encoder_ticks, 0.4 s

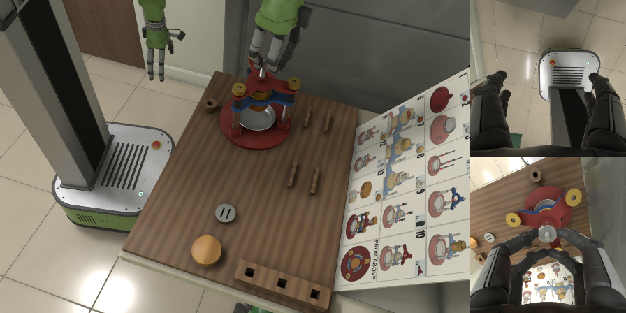R joints 3 8 61 44 117 151 53, 569 -221 1068, 0 0 -100, 48 88 0, 24, tips 19 -20 147, 18 20 147, -18 6 142, -18 -7 143. L joints -16 -31 4 91 158 77 -96, 208 161 696, 0 0 -100, 0 -100 0, 126, tips 18 74 147, 18 -74 147, -18 -74 147, -18 74 147. Torso joints 834. Base. Camera 536 -793 1526, -2 58 -81, 99 12 6
2081,2145,2744,2551,3384,3766,2653,24,19,-20,147,18,20,147,-18,6,142,-18,-7,143,1866,1698,2098,3087,3851,2920,960,126,18,74,147,18,-74,147,-18,-74,147,-18,74,147,834,0,0,2048

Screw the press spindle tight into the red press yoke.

2096,2094,2785,2566,3378,3776,3278,9,19,-10,143,18,6,142,-18,5,143,-18,-7,142,1866,1703,2092,3085,3852,2917,962,126,18,74,147,18,-74,147,-18,-74,147,-18,74,147,836,0,0,2048
